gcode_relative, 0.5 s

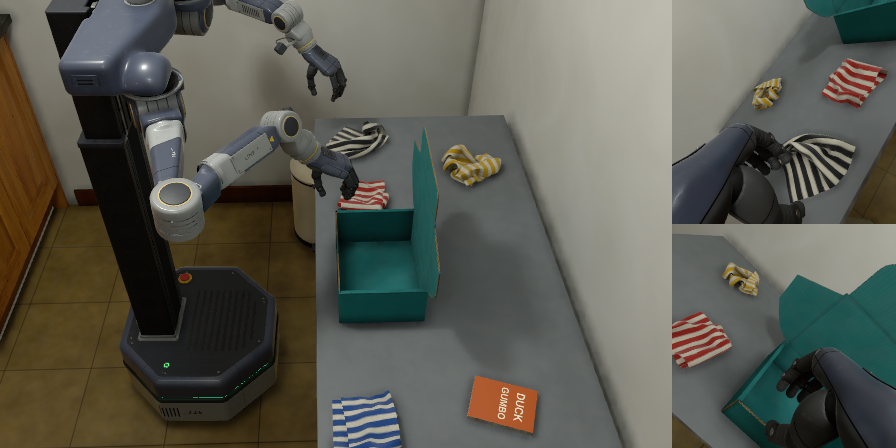R 453 -216 1002, 0 0 -100, 98 20 0, 35, tips 15 22 124, 21 71 125, 4 71 125, -13 72 122, -27 74 110. L 425 250 964, 0 0 -100, -91 40 0, 46, tips 15 -16 124, 21 -77 126, 4 -78 125, -13 -78 122, -28 -80 110. Base. Camera 464 -1423 2044, 0 72 -69, 100 0 0

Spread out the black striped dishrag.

T1 G91 G1 X0.1 Y0.4 Z0.1 A0.0 B0.0 C0.0 S35.0
T2 G91 G1 X1.5 Y-17.0 Z0.2
M100 (base) -1.6 15.1 0.1
